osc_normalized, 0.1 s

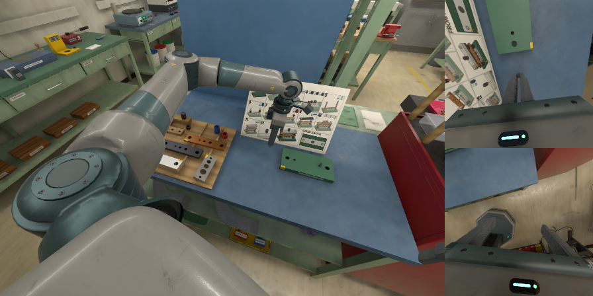R 439 -283 233, 0 0 -100, 0 -100 0, 128. L 636 239 105, -1 0 -100, -92 -38 1, 9. Base. Head 42 48. Camera 114 52 642, 49 45 -75, 67 -74 0

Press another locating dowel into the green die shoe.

[0.000, 0.000, 0.000, 0.000, 0.000, 0.000, -1.00, 0.055, -0.125, -0.003, 0.000, 0.000, 0.000, 1.00, 0.000, 0.000, 0.000, 0.000, 0.000]
